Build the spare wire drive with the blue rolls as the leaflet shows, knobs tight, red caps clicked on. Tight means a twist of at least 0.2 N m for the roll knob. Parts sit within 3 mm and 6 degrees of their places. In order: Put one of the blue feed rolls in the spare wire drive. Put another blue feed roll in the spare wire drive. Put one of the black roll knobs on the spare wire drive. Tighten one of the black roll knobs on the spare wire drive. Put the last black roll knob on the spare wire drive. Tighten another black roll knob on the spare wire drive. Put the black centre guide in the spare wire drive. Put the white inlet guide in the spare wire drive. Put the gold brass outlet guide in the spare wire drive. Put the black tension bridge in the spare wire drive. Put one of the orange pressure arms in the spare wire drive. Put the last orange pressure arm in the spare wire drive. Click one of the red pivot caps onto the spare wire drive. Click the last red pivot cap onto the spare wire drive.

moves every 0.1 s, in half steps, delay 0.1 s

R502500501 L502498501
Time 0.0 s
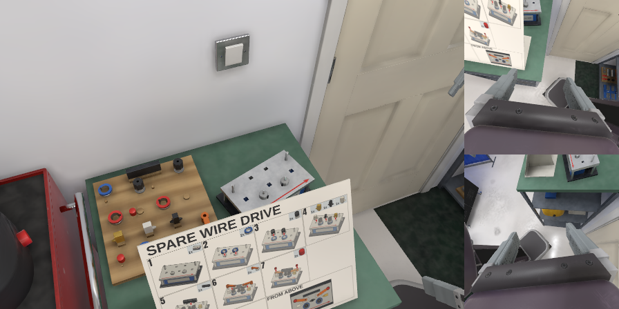C551 R639660418453574452437509577094e674550430 L592664317475577558593504536094e627553290

B501499496
B504495485
R503500503 L503500503 B508490471
B511486457
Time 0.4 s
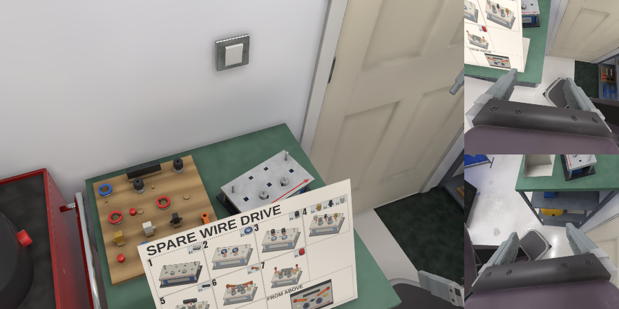C551 R642660422451574455440509580094e677550433 L590664323477577560595504531094e623553295

B515482445
B517479437
B518478432
B519477429
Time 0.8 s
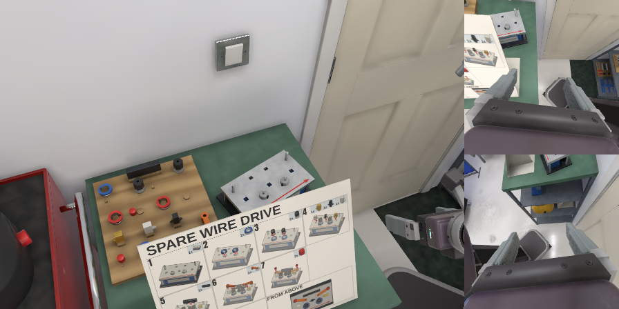C551 R652660441443574464456510589094e689550444 L583664353489577562599503513094e611553319

B519477429
B517479434
B515481441
B513484451
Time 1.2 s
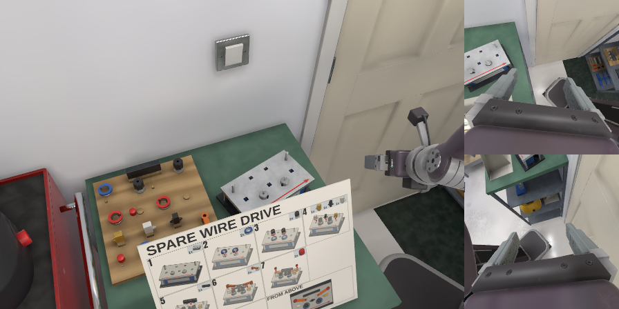C551 R668660457437574476475510596094e705550453 L583664385502577563600503493094e604553346

B510489464
B506493478
B503499490
B506506488
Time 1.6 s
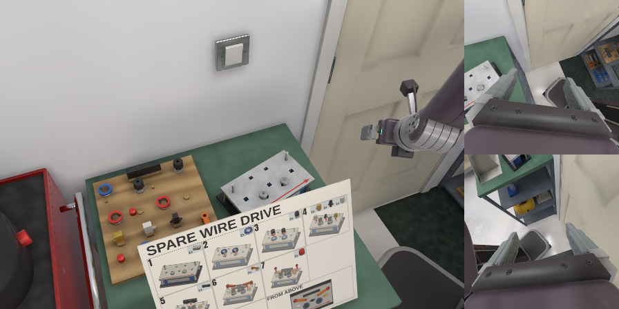C551 R675660463436574481482510598094e711550456 L585664397506577563599504486094e602553356

B514515475
B523524460
B530531447
B536536437
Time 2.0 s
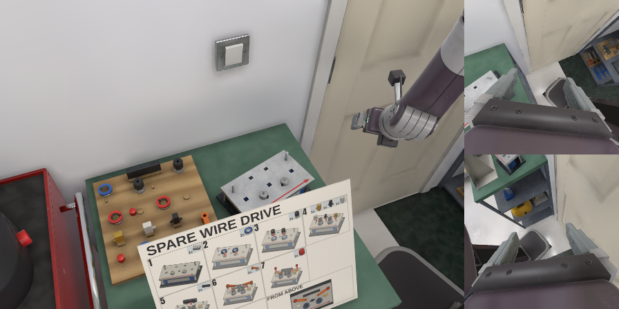C551 R674660463433574489493509599094e707550453 L576664408513577562597504474094e587553367

B539538432
B539538432
B536536436
B531531444
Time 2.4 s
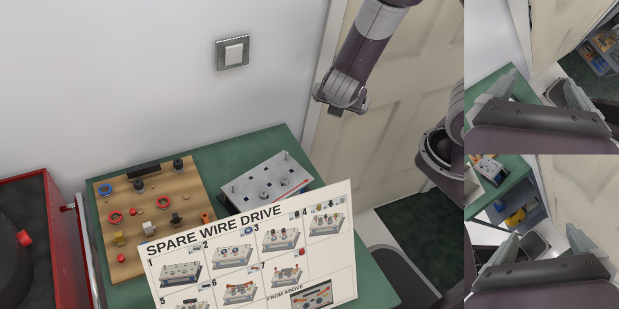C551 R666660464433574502514509599094e699550447 L560664431526577558589503455094e564553387

B524525456
B516517471
B507508487
hold
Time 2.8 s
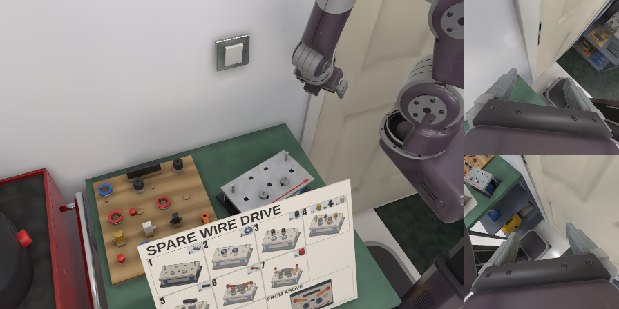C551 R664660466434574508523510597094e695550445 L555664442531577555585503447094e555553398

hold
hold
hold
hold
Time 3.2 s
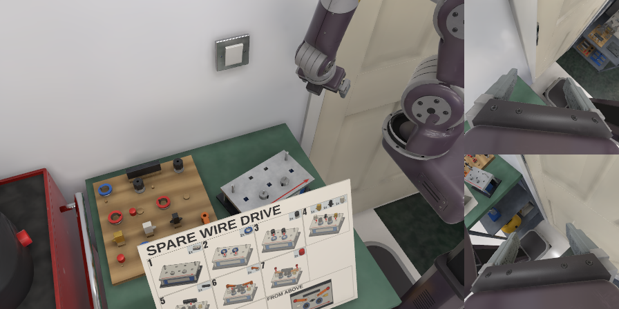C551 R666660465433574508523509597094e695550445 L557664441531577555585504447094e555553398

hold
hold
hold
hold
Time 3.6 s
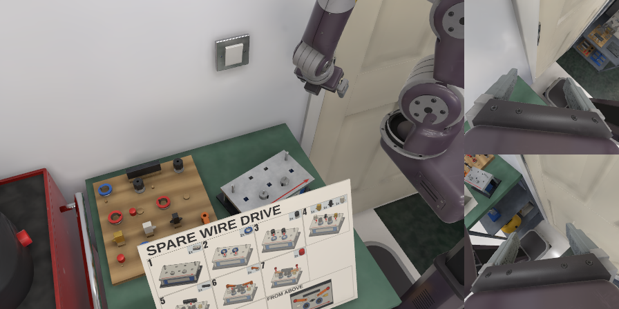C551 R665660466433574508523510597094e695550445 L556664442531577555585504447094e555553398

R501508498e500508500 L501508498e500508500
R500522500e500524500 L500524500e500524500
R498538499e500538500 L500538500e500538500
R498548499e502548505 L500546500e497546501
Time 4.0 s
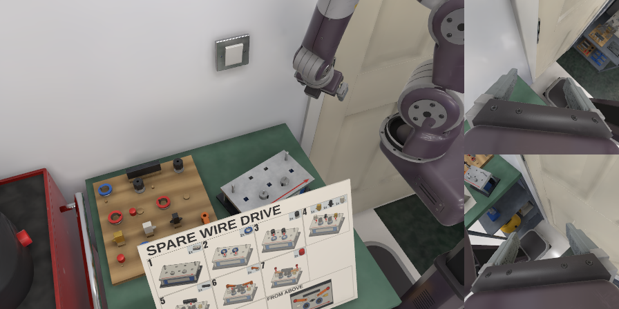C551 R665664466433574508523509597094e695553446 L556668442531577555585504447094e555556399

R501552498e503550508 L499552497e495550502
R501548498e503548503 L501548498e497548501
R501540498e497542497 L501540498e503542499
R501528498e494532489 L501528498e508532495
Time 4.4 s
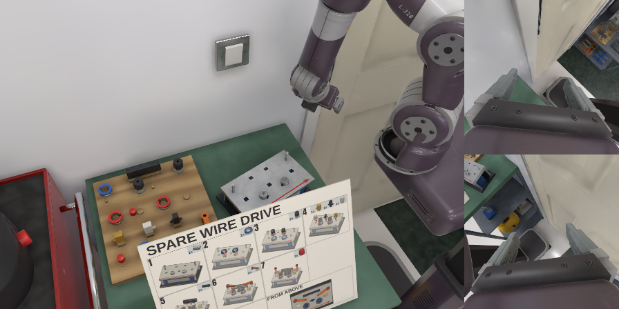C551 R665675466433574508523510597094e696563447 L556679442531577555585504447094e554567399

hold
hold
hold
hold
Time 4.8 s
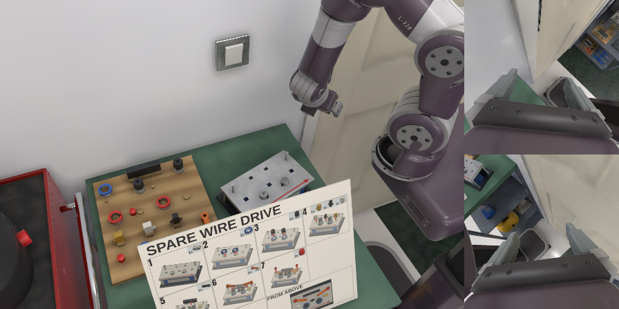C551 R665677465433574508523509597094e695567445 L556681442531577555585504447094e555571398

hold
E502500
E516500
E542501
E575502
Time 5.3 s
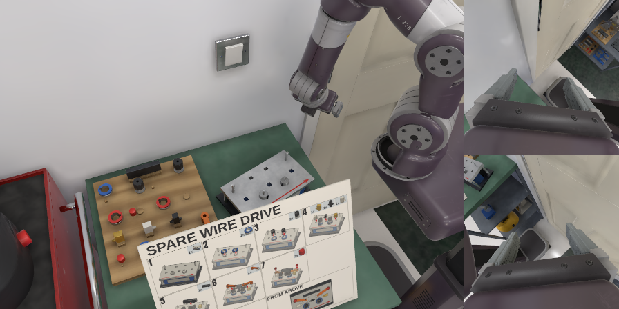C551 R665677465433574508523510597094e695567445 L556681442531577555585504447094e555571398

E606503
E630503
E642503
E642503
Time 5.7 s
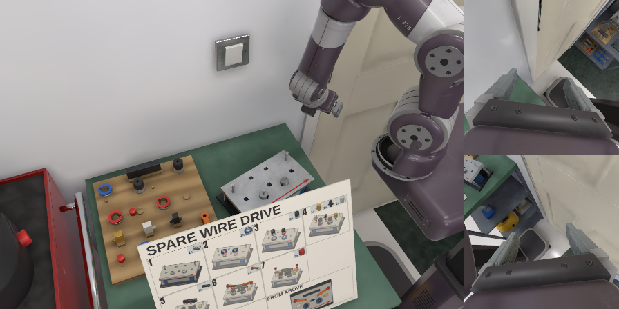C551 R665677465433574508523510597094e695567445 L556681442531577555585504447094e555571398

E630503
E606503
E574502
hold
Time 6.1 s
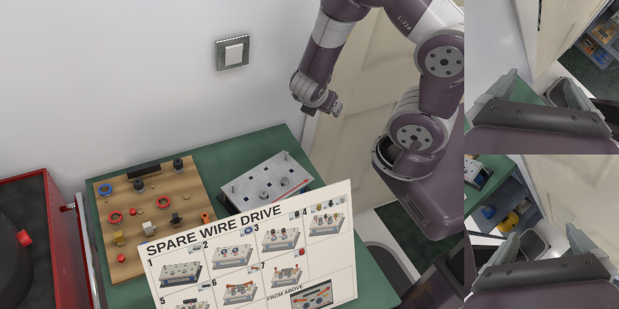C551 R665677465433574508523510597094e695567445 L556681442531577555585504447094e555571398

hold
hold
hold
hold
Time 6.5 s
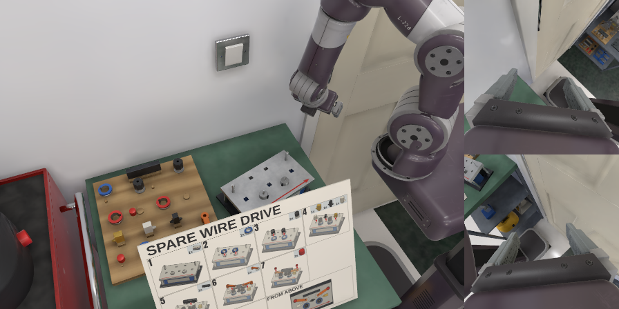C551 R665677465433574508523510597094e695567445 L556681442531577555585504447094e555571398

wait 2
L500496494500508500500
L501492486498516500500
L504492472496532502500
L503492454494548506460
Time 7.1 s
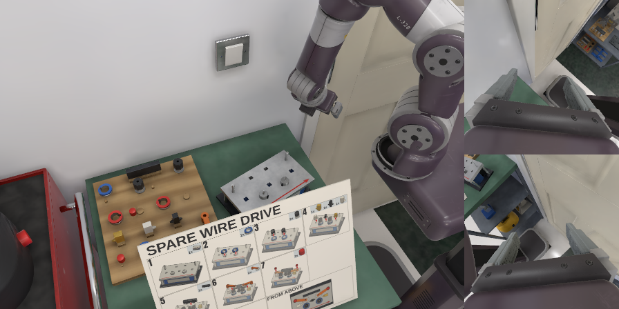C551 R665677465433574508523510597094e695568445 L556681440534578553582503442094e554570398

L481498427485558515460
L454502407478564525476
L426506404476566536500
L406508414480566539500
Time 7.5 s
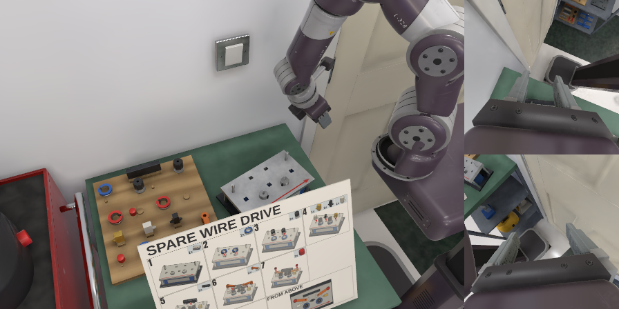C551 R665677465433574508523510597094e695568445 L552680426542586529551504414049e553567396

L395508428485568541500
L390506443490568539500
L397504452496572530500
L409504458497578520500
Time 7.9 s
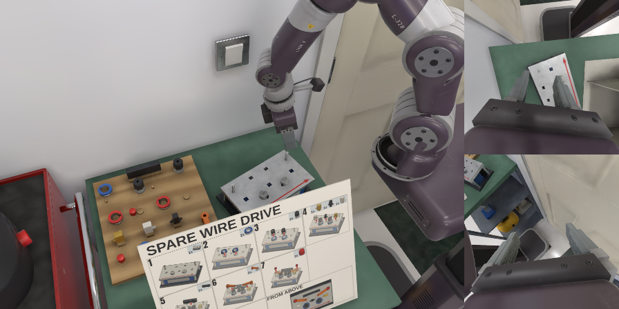C551 R665677465433574508523510597094e695568445 L530682410522597504503503400049e550566394

L427506454496582506500
L445506447492580497500
L455504429485576487500
L462504410477574479500
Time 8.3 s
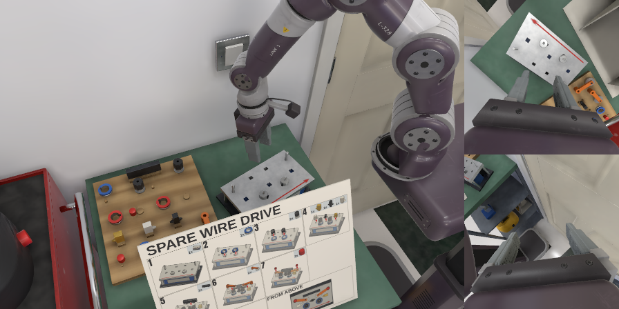C551 R665677465433574508523510597094e695568445 L513683400515599491446501416049e544570392

L461504396471570478500
L451504391467568480500
L424506413477568489500
L396508442492570499500
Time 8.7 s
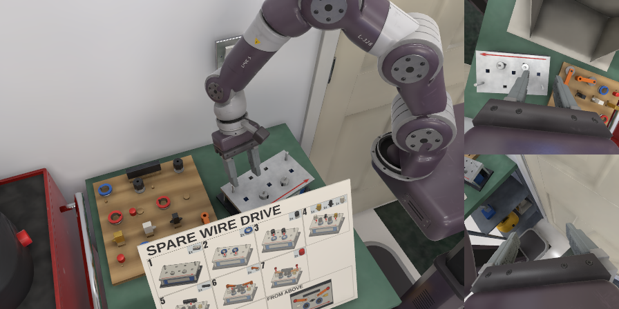C551 R665677465433574508523509597094e695568445 L501684376517590461408500460049e532578390

L383510459502570502500
L381514463504572502500
L382518467506574502500
L380518469506576502500
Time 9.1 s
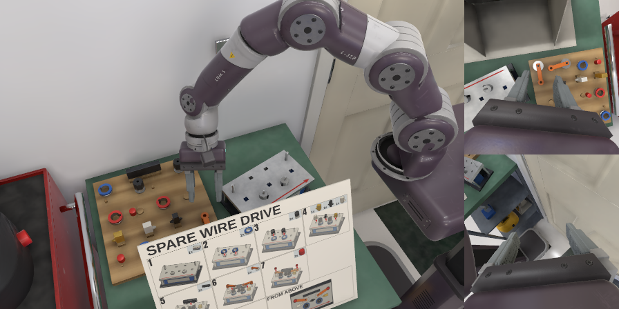C551 R665677465433574508523510597094e695568445 L476687367496591459401501512049e525585385

L384522465508578501500
L391524461508576500500
L413524455504556500500
L439520452502534502500
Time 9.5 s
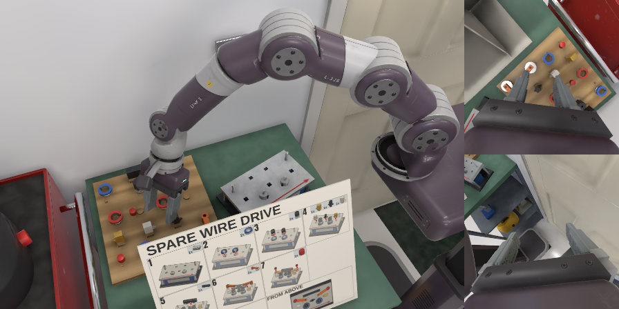C551 R665677465433574508523510597094e695568445 L454692361480593470418501558049e519593378

L465512460502516502500
L484506473
L495502486500498504500
L502500496500498502500
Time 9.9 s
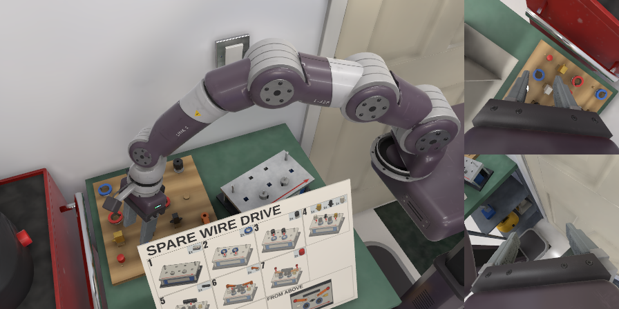C551 R665677465433574508523509597094e695568446 L445695352476594474428501569049e515600372

hold
hold
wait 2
L502496500
L502494500
